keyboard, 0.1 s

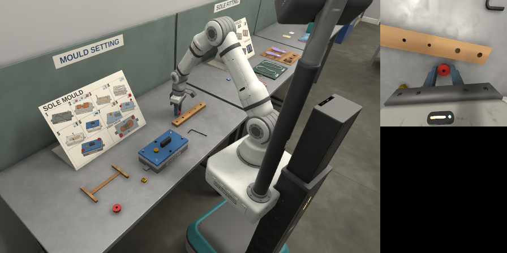R -15 865 1156, 0 100 0, -38 0 -93, 33. Base. Camera 885, 4 64 77, 100 -6 0

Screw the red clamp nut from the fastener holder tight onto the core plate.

> x33
